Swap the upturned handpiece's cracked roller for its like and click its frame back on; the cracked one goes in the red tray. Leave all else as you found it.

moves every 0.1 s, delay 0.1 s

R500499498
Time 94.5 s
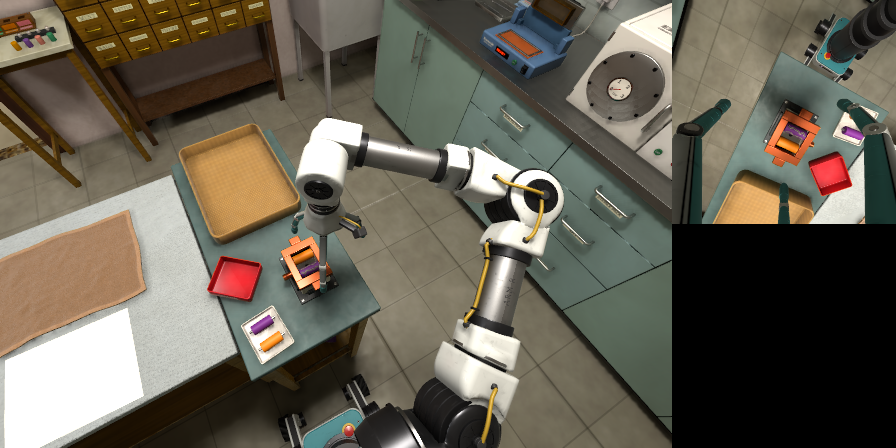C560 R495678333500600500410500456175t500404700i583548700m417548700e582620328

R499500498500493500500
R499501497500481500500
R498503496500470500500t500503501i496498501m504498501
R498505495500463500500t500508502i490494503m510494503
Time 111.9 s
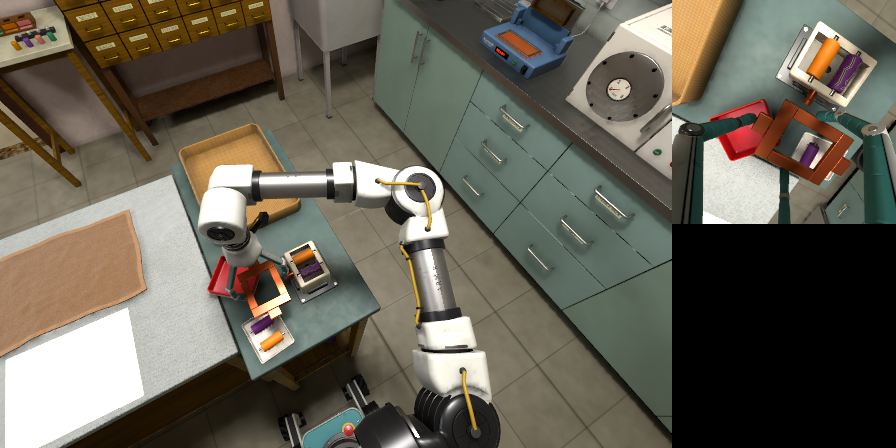C560 R446700323501600500548500412104t500447699i553531700m448531699e533631337

R442512463500500501500
R442512463
R442512463i484496500m517496500
R443512464
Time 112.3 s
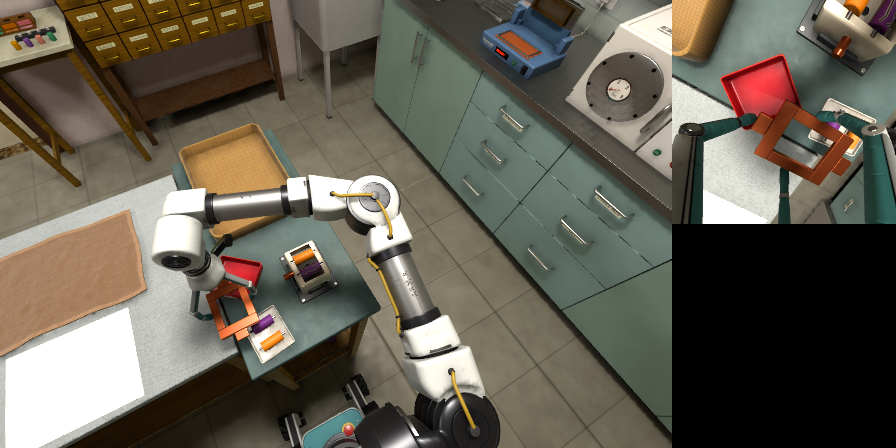C560 R427704311501600500548500413104t500447699i553531700m447531699e513633332

R446512466
R453514471
R462517476
R475522484
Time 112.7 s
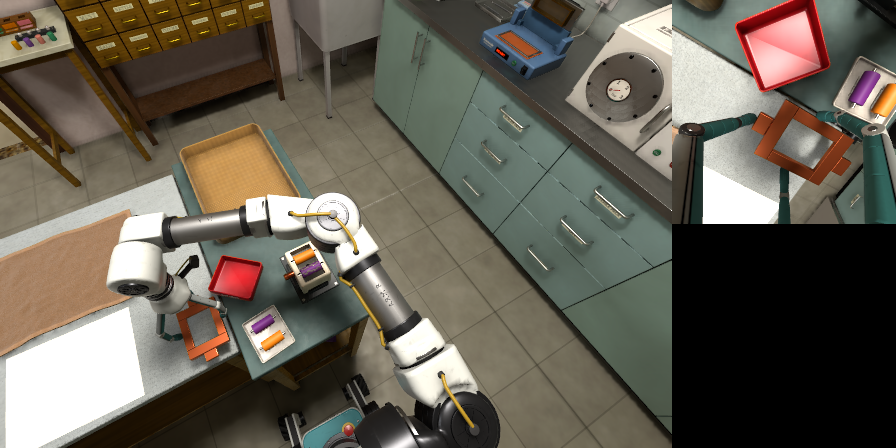C560 R411709302501600500548500412104t500447699i553531700m448531699e497636324

R487525490t500503500
R495524496
R499520498
R500514499
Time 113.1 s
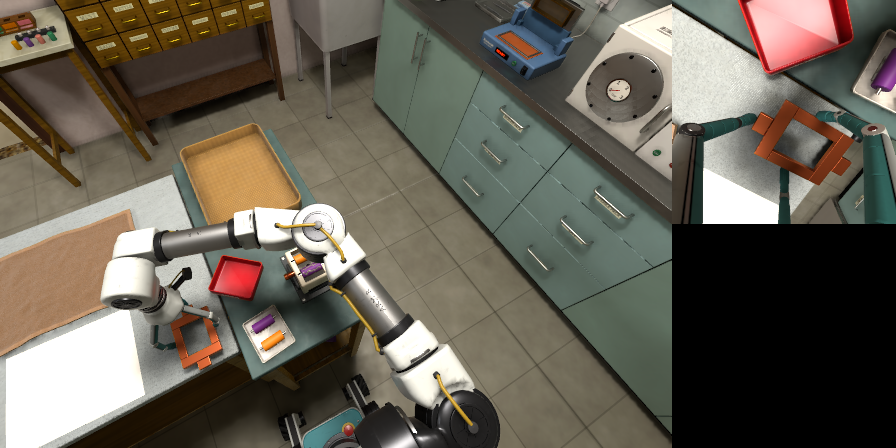C560 R408717300500600500548500412104t500447699i553531700m448531699e494640323

R500509498t500502500
hold
R500502499
hold
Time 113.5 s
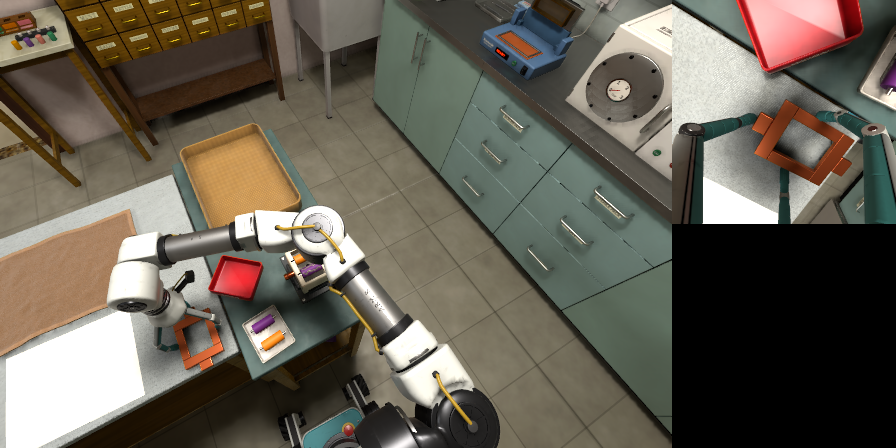C560 R408720300500600500548500412104t500447699i553531700m448531699e494642323

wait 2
Ri488497500m513497500
Rt500501500i496499500m504499500
Rt500499500i501500500m499500500
Rt500498500i501501500m499501500
Rt500498500i501501500m499501500
Rt500497500i502502500m498501500
Rt500493500i505503500m495503500
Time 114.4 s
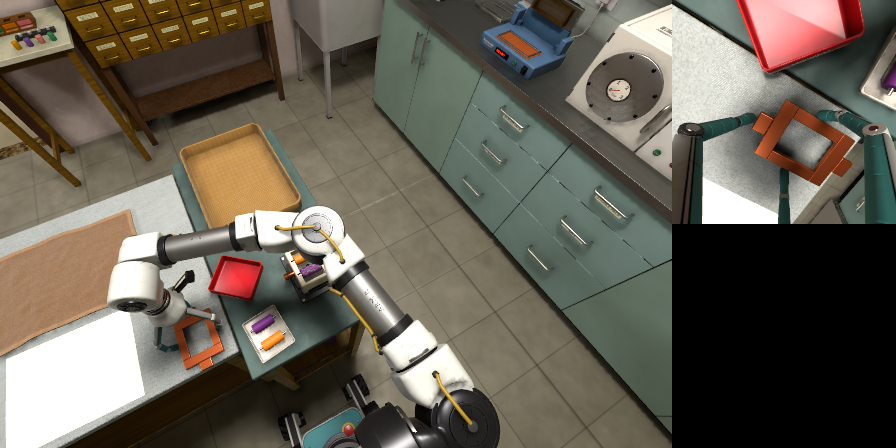C560 R408720300500600500548500412109t500444699i555533700m445532699e493642323

Rt500486500i509505500m491505500
Rt500487500m493504500
Ri503501500m497501500
Ri499499500m501499500
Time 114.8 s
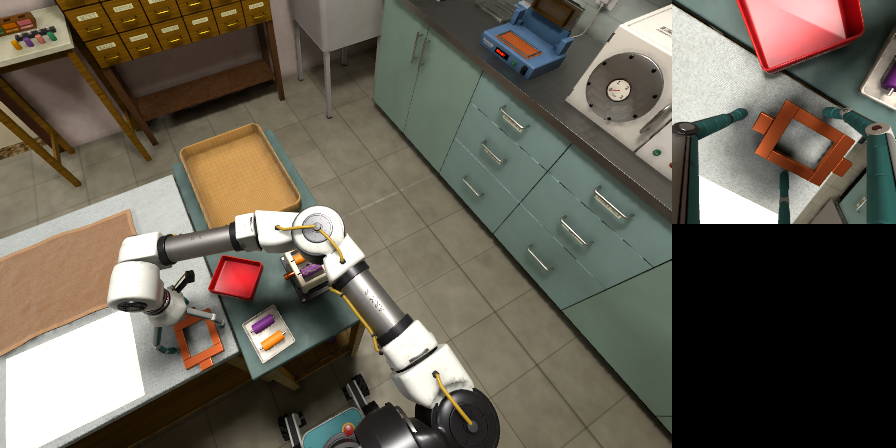C560 R408720300500600500548500412130t500429699i562536700m438536700e494642323

Ri498498500
R500498498
R500494498
R500487499t500502500m501499500
R503477500t500501500
R508469502t500503500i498499500m502499500
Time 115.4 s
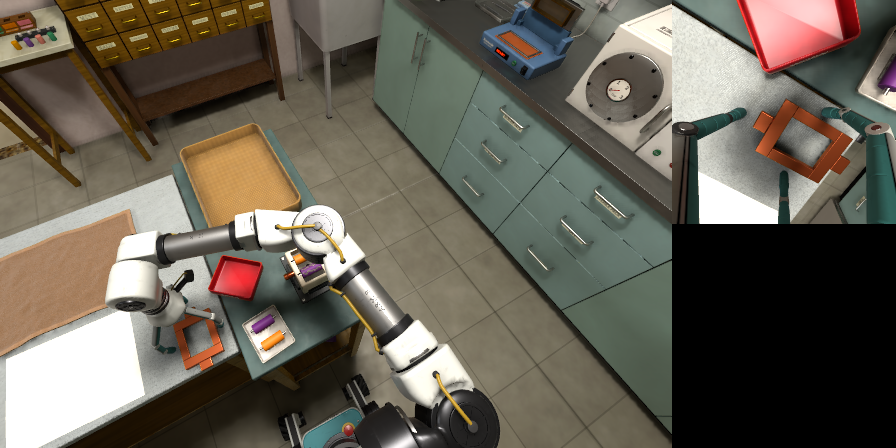C560 R408717300500600500548500412128t500430699i561535700m439535700e494640323

R521469508t500506500i496498500m504498500
R536475514t500508500i494497500m507496500
R550481521t500512500i490494500m510494500
R560485524t500507500i490494500m510494500
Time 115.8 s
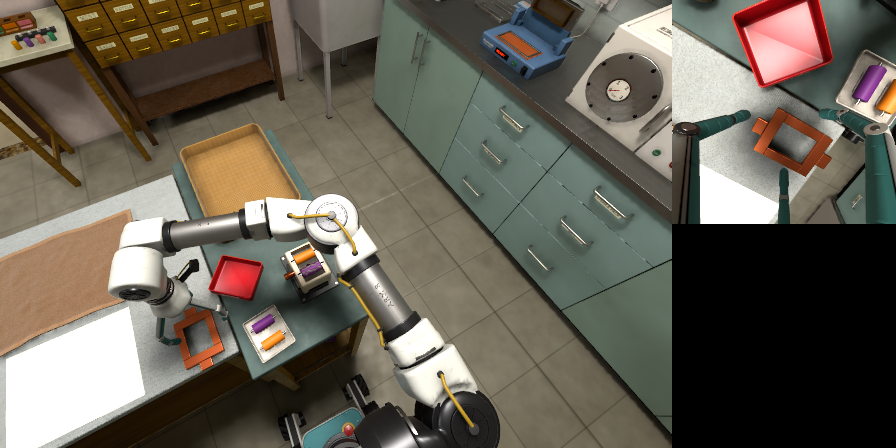C560 R418708304500600501548501412111t500440699i555532700m446531699e504635328

R564486526t500509500i490494500m510494500
R566487526t500511500i490494500m511494500e566493523
R566487526t500512500i490494500m511494500e567494519
R566487526t500512500i490494500m510494500e568495515
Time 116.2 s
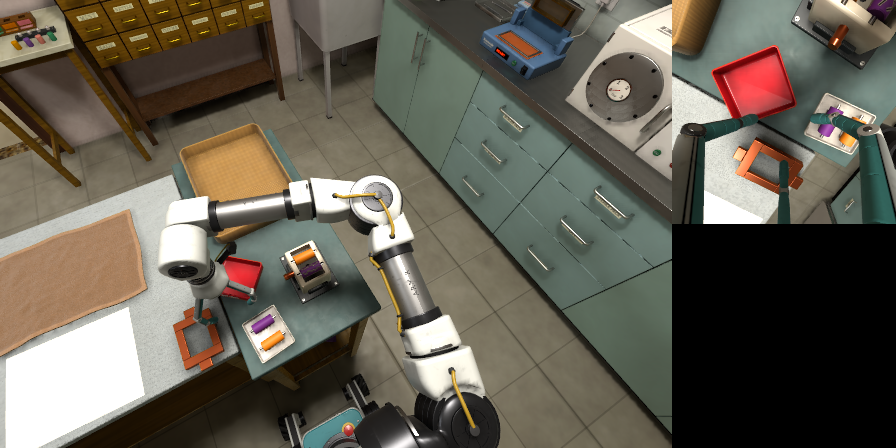C560 R439704313499600500548501412081t500453699i541524700m460523699e525632336

R565487526500501499500t500512500i490494500m510494500e566498511
R565487526t500512500i490494500m510494500e566499507
R564489525t500512500i489494500m510494500e568502504
R562491524t500505500i495497500m504498500e565503500
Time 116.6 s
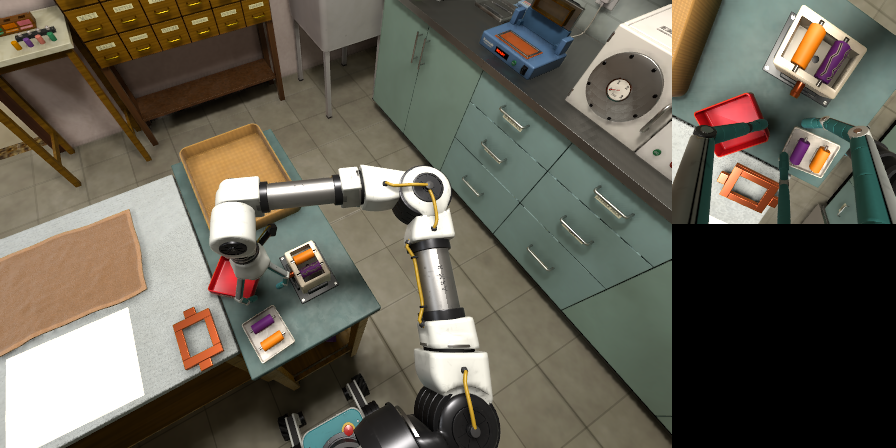C560 R460700322499600501548501412051t500469699i529516700m472516700e548631339

R557494523t500504499i494497499m506496499
R550495520t500502500i498499500m502499500
R541497515t500501500i498499500m502499500
R533498513t500505500i493496499m506497499
